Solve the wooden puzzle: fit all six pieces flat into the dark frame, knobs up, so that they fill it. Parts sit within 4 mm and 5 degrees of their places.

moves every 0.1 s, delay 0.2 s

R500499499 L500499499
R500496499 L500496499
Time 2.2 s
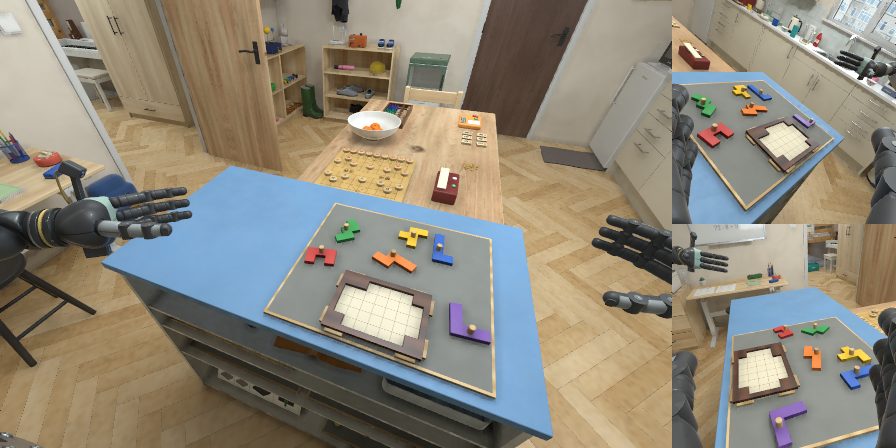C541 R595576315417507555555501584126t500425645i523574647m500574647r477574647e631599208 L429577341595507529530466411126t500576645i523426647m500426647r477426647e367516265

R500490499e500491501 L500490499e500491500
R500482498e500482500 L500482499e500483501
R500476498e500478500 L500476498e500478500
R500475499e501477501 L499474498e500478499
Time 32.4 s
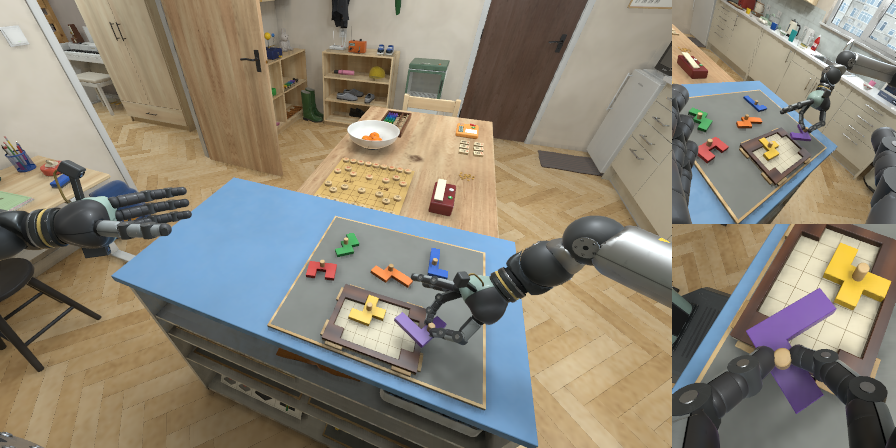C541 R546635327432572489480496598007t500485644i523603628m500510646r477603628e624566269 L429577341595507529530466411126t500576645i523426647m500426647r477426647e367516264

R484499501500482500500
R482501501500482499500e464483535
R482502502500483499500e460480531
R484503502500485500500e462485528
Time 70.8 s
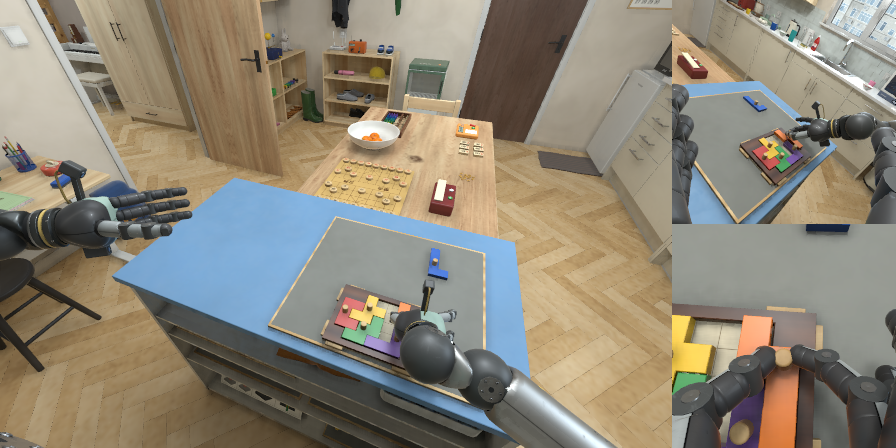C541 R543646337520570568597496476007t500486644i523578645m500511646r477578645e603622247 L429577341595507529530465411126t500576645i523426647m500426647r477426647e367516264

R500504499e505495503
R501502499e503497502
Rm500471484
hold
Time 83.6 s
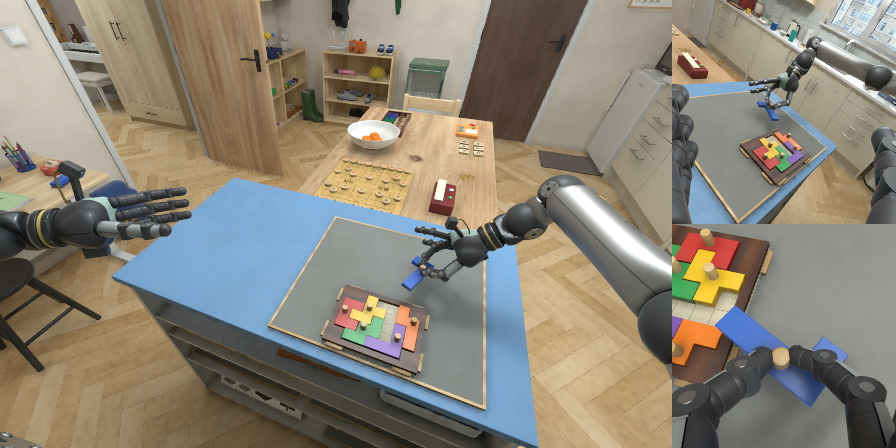C541 R553635365427568505503496600007t500484644i523603628m500509645r477597634e597573290 L429577341595507529530465411126t500576645i523426647m500426647r477426647e367516264

R497498497501491500500e466482517
R498498497501491499500
R499499495500491499500
R497501493499490500500
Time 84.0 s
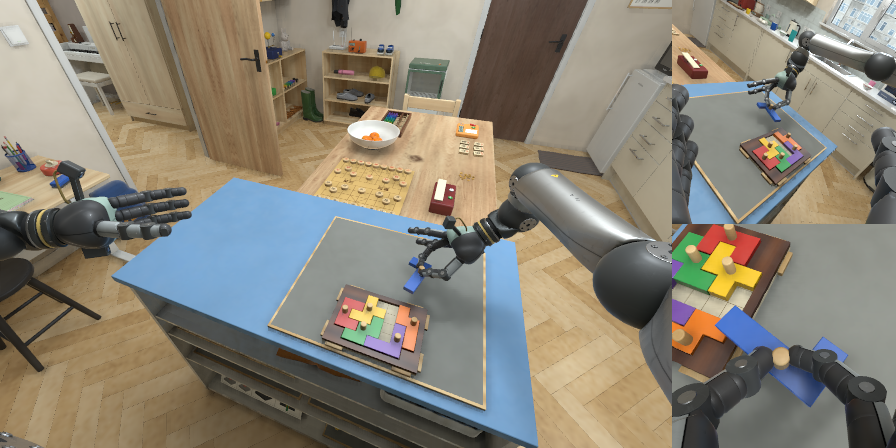C541 R552635365427568496490495599007t500484644i523603628m500509645r477597634e584564297 L429577340595507529530465411126t500576645i523426647m500426647r477426647e367516264

R495501492500487501500
R493499491500485500500
R490499487500487500500
R486500482500492500500
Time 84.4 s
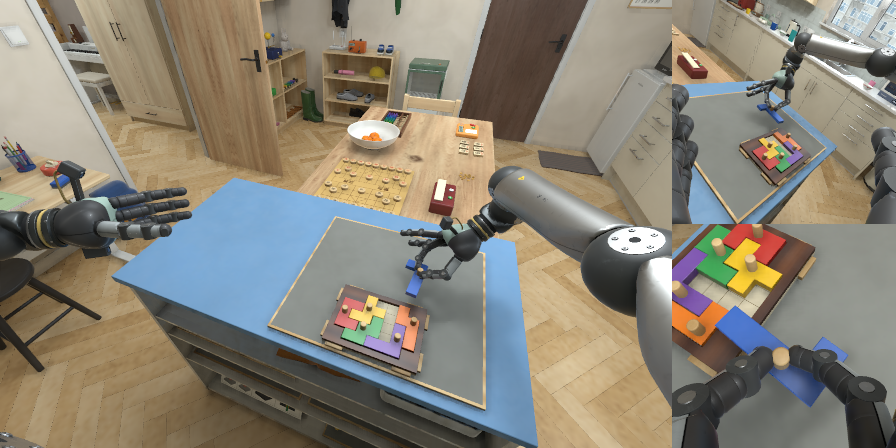C541 R549635363429568481471496595007t500484644i523603628m500509645r477597634e579561299 L429577340595507529530465411126t500576645i523426647m500426647r477426647e367516264

R480501474
R476500468499499500500e537498488
R475499467e545502482
R477500470e537508482
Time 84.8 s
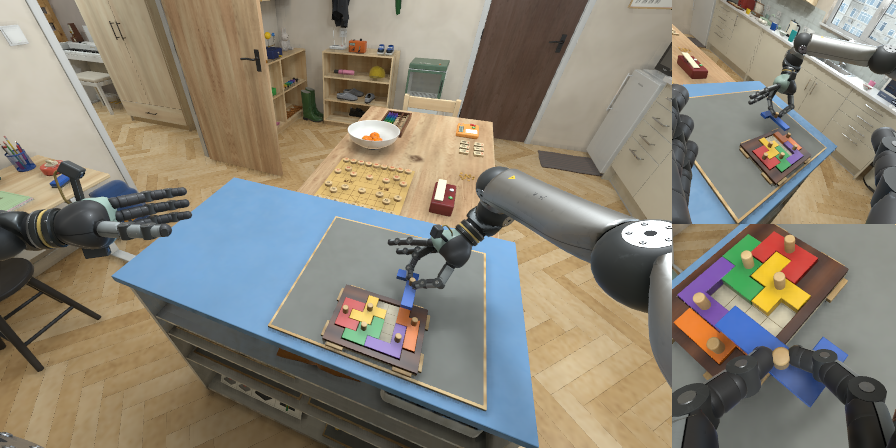C541 R541635353431568476464496593007t500484644i523603628m500509645r477597634e588559296 L429577340595507529530465411126t500576645i523426647m500426647r477426647e367516264

R480503476501500500500
R487507485
R493508492
R498506496
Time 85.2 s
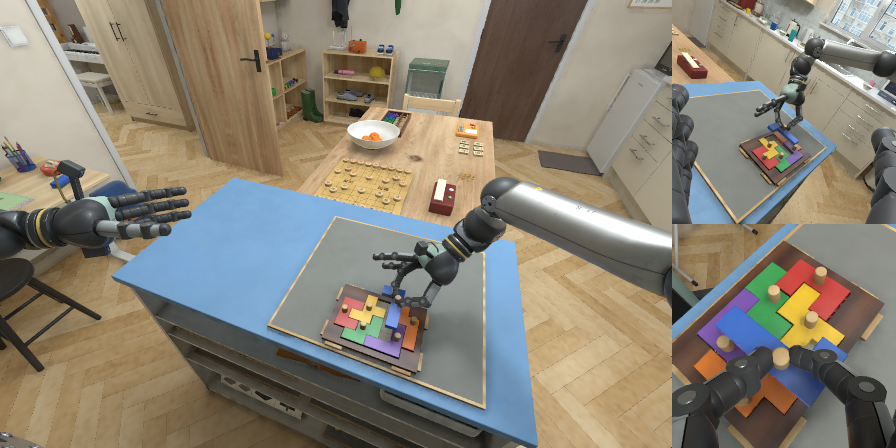C541 R532637344431569476463496593007t500484644i523603628m500509645r477597634e600563290 L429576341595507529530466411126t500576645i523426647m500426647r477426647e367516264

R501502498500500501500
R502501498
hold
hold
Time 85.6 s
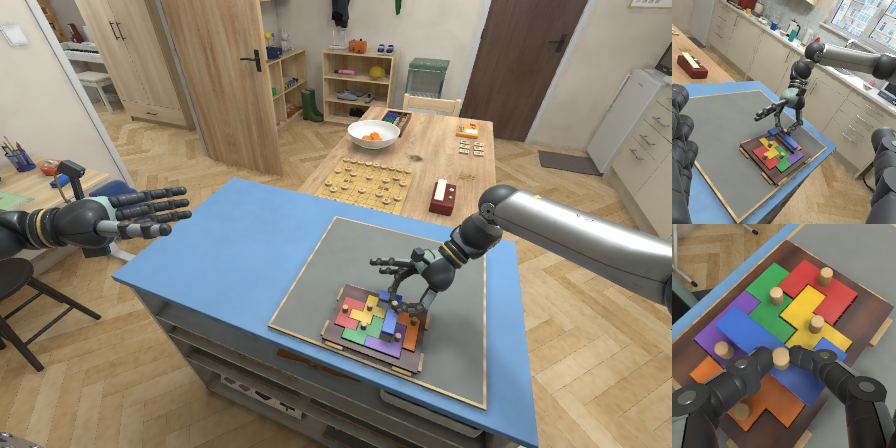C541 R532639343431568476463496593007t500484644i523603628m500509645r477597634e600564289 L429576341595507529530465411126t500576645i523426647m500426647r477426647e367516264

hold
R499504499
R498509498501501501500
R498510498
R500508498
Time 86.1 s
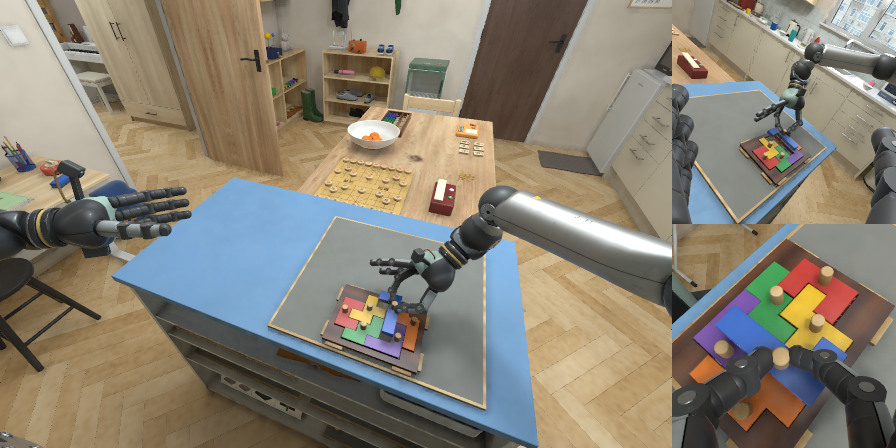C541 R531640343431568476463495593007t500484644i523603628m500509645r477597634e600566289 L429576341595507529530465411126t500576645i523426647m500426647r477426647e367516264

R500505499
R500503499
R500502499
R501503498
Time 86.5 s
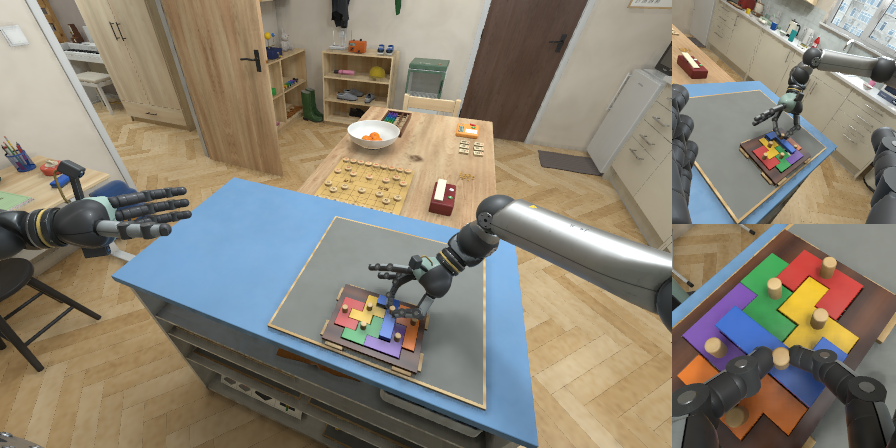C541 R531644343430568477464495593007t500484644i523603628m500509645r477597634e600568289 L429576341595507529530465411126t500576645i523426647m500426647r477426647e367516264

R501504498
R501505498
R501505498
R500504499
